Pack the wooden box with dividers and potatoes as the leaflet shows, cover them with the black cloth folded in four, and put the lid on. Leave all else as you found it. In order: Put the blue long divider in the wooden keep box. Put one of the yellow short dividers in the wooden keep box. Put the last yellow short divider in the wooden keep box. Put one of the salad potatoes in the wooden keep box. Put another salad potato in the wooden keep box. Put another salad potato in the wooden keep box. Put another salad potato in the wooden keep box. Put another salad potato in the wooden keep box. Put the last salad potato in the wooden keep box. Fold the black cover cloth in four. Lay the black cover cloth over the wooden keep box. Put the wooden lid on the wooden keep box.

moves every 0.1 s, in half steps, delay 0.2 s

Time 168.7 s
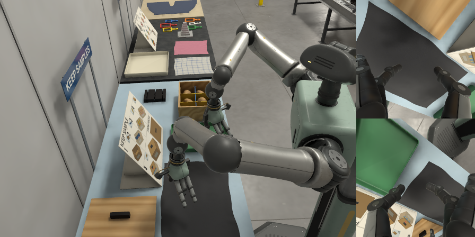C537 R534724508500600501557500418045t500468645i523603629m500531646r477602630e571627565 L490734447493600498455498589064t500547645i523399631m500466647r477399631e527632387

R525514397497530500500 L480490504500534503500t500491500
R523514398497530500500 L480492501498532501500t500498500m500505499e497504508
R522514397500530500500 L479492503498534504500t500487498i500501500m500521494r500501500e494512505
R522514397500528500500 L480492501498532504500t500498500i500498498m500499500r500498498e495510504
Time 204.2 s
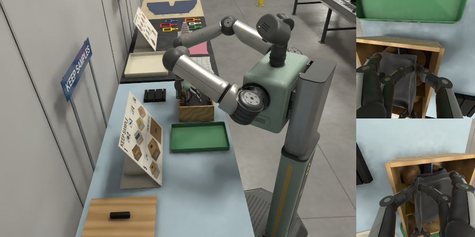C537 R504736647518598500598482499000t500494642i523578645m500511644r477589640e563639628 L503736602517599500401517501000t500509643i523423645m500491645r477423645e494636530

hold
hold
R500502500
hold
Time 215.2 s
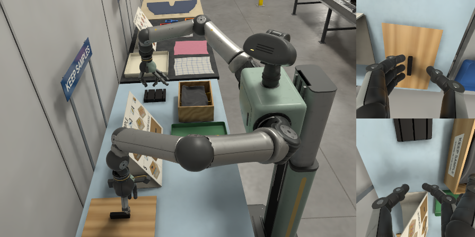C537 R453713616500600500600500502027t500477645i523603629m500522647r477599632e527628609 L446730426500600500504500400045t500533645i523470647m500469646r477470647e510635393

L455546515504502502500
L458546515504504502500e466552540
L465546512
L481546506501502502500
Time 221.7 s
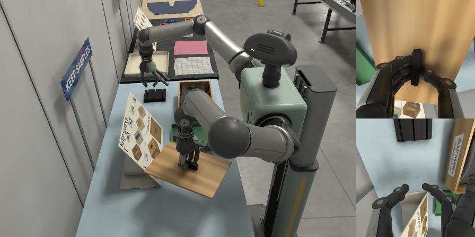C537 R453713616500600501600500502027t500477645i523603629m500522647r477599632e527628609 L504709457501600502451503413012t500516644i523486646m500486646r477487646e530616384

L512526603502516499500e444502601
L511528604503516500500e451508605
L511528602503516500500e461510605
L509528600501516502500
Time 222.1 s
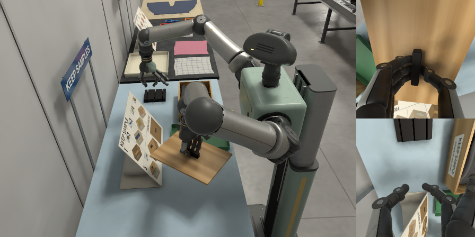C537 R452713616500600500600500502027t500477645i523603629m500522647r477599632e527628609 L507715479502600502440503420012t500516644i523486646m500486646r477487646e517614405

L508526598501516502500
L508522586502514499500
L506518569502512499500
L506508534
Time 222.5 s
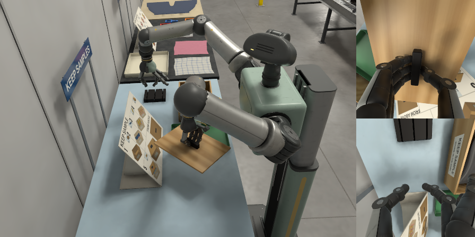C537 R452713616500600500600500502027t500477645i523603629m500522647r477599632e527628609 L508722501502600502431503428012t500516644i523486646m500486646r477487646e509617428

L504498507501502502500
hold
hold
hold
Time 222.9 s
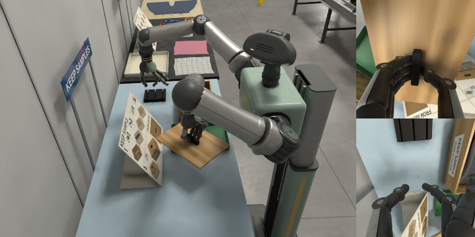C537 R452713616500600500600500502027t500477645i523603629m500522647r477599632e527628609 L508724508503600502428503431012t500516644i523486646m500486646r477487646e508619438

B500499494
B500497484
B500494472
L504496502 B501491461
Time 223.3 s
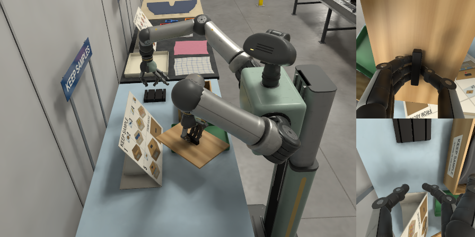C537 R455713619500600501600500499027t500477645i523603629m500522647r477599632e530628611 L509724510503600502427503432012t500516644i523486646m500486646r477487646e506619440

B501489451
B500488443
B500487436
B501486431
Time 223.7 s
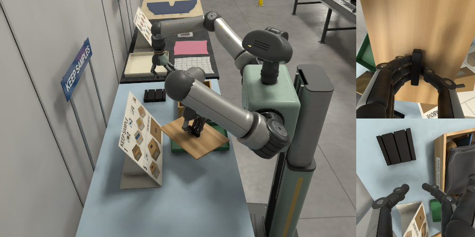C537 R471713640500600500599500487027t500477645i523603629m500522647r477599632e541628620 L511724525503600502419503442012t500516644i523486646m500486646r477487646e502619453

B501484426
B500483423
B500484422
B500484424
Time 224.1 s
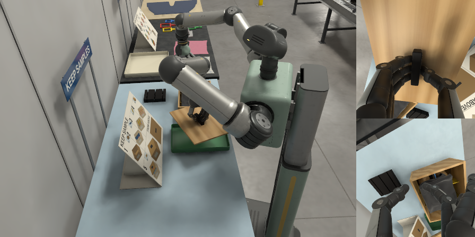C537 R506713670500600500594500466027t500477645i523603629m500522647r477599632e569628636 L520724549503600501408503460012t500516644i523486646m500486646r477487646e495619479

B500484426
B500486432
B500488440
B501489447
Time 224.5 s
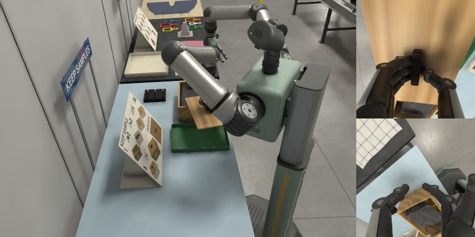C537 R549713693500600500584500446027t500477645i523603629m500522647r477599632e604628645 L536724573503600500402503482012t500516644i523486646m500486646r477487646e495619511

B501491457
B500493467
B500495478
B500498489
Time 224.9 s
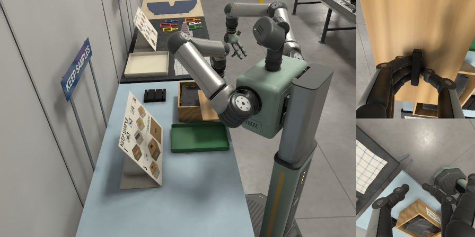C537 R580713703500600500575500434027t500477645i523603629m500522647r477599632e628628647 L548724585503600500400503497012t500516644i523486646m500486646r477487646e499619532

hold
hold
hold
hold
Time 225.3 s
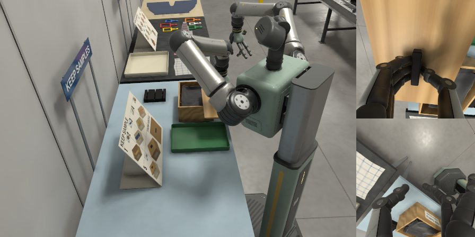C537 R586713703500600500573500431027t500477645i523603629m500522647r477599632e635628647 L551724587503600500400503500012t500516644i523486646m500486646r477487646e501619537

hold
hold
hold
hold
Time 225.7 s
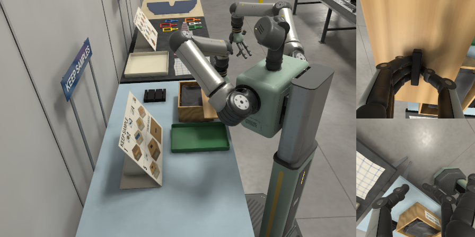C537 R586713704500600500573500431027t500477645i523603629m500522647r477599632e635628647 L551724588503600500400503500012t500516644i523486646m500486646r477487646e501619537

L491496511
L482496528
L474496541
L468496546500502500500
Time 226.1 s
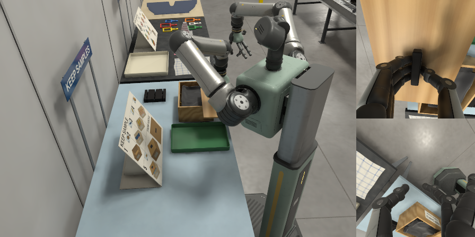C537 R586713703500600500573500431027t500477645i523603629m500522647r477599632e635628647 L549724591503600500400503500012t500516644i523486646m500486646r477487646e501620538

L471496543
L479496531
L487494516503500500500
hold
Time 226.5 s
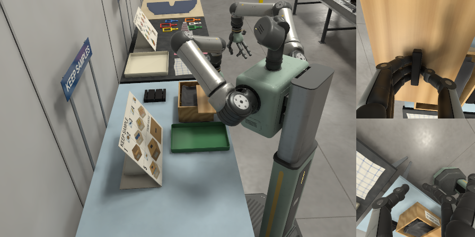C537 R586713704500600500573500431027t500477645i523603629m500522647r477599632e635628647 L543724599504600499400504501012t500516644i523486646m500486646r477487646e503621540

hold
L500496497
hold
hold
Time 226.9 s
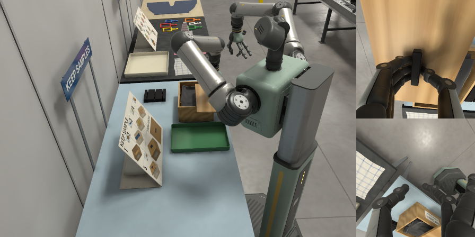C537 R586713703500600500573500431027t500477645i523603629m500522647r477599632e635628647 L542724601504600500400504501012t500516644i523486646m500486646r477487646e503622540

hold
hold
L480494514499500498500
L459494535496500495500e506506510
L448494547496502493500e510510515
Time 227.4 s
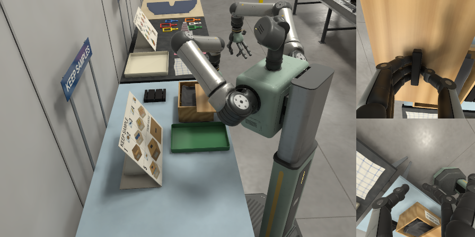C537 R586713704500600500573500431027t500477645i523603629m500522647r477599632e635628647 L542724601504600500400504502012t500516644i523486646m500486646r477487646e503622541

L445494553498502494500e513514521
L442492552498500494500e518518527
L442492552498500494500e525522532
L447494548498502494500e530524535
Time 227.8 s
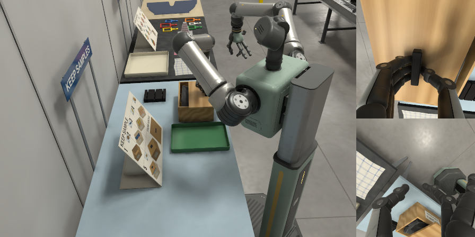C537 R586713704500600500573500431027t500477645i523603629m500522647r477599632e635628647 L529723614509600497400509502012t500516644i523486646m500486646r477487646e505625545

L453498540498502494500e530526535
L468508527e522524529
L483516514
L487512509
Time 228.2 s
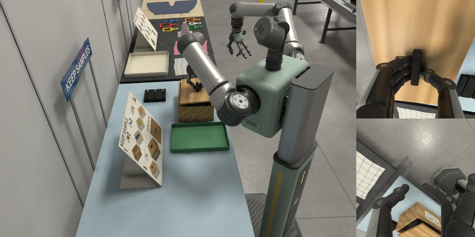C537 R586713704500600500573500431027t500477645i523603629m500522647r477599632e635628647 L519724624514599494401514503012t500516644i523486646m500486646r477487646e510629551

L487504509
L488500510t500473486m500516493r500517492
L491500508503498503500
L494502502504500505500
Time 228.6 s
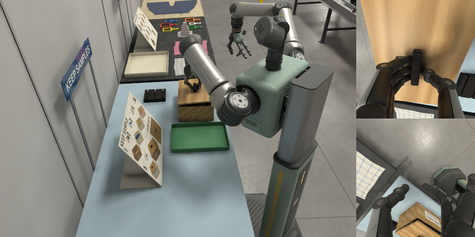C537 R586713703500600500573500431027t500477645i523603629m500522647r477599632e635628647 L516727626513599494401513503012t500516644i523486646m500486646r477487646e511632553

L497506500505500506500
L500508497507500508500
L500506497505500506500
L502506496504500505500
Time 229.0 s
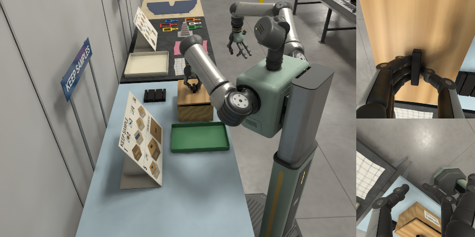C537 R586713703500600500573500431027t500477645i523603629m500522647r477599632e635628647 L516728627510599497401510503012t500516644i523486647m500486646r477487646e511633553

L502506496504498505500
L500504497
hold
hold
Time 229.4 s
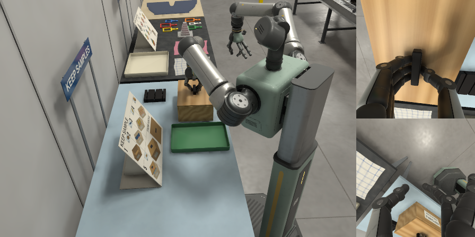C537 R586713704500600500573500431027t500477645i523603629m500522647r477599632e635628647 L516730627506600499400506502012t500516644i523486646m500486646r477487646e510632552

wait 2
L500498497500500500500t500486494i500509497m500508497r500509497
Lt500501500i500501500m500501500r500501500
L500496497i500499500m500499500r500499500
hold
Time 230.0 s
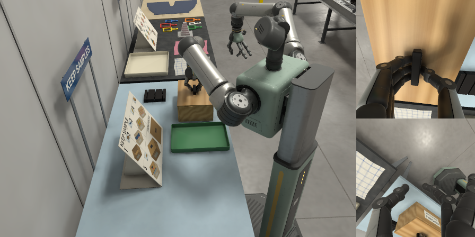C537 R586713704500600500573500431027t500477645i523603629m500522647r477599632e635628647 L516730627506600499400506502012t500516644i523486647m500486646r477486646e510632552

Lt500500499i500499500m500499500r500499500
hold
Lt500505500i500495500m500495500r500495500
L499494496t500510500i500489499m500490499r500489499
L500474494t500513501i500488500m500488500r500488500
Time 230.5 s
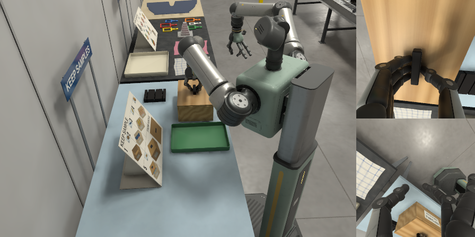C537 R586713704500600500573500431027t500477645i523603629m500522647r477599632e635628647 L516730627506600499400506502017t500519644i523484647m500484647r477484647e510632552

L502450496t500509501i500491500
L502432496r500495500
L502424496
L502414496
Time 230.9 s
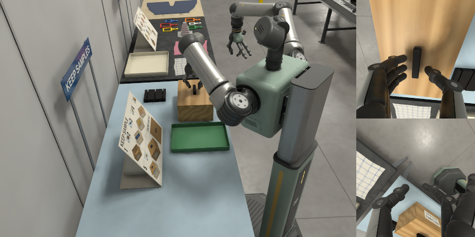C537 R586713704500600500573500431027t500477645i523603629m500522647r477599632e635628647 L516723627506600499400506502039t500530645i523472647m500473647r477473647e510629551

L500408494
L500418494
L502438496
L500466497
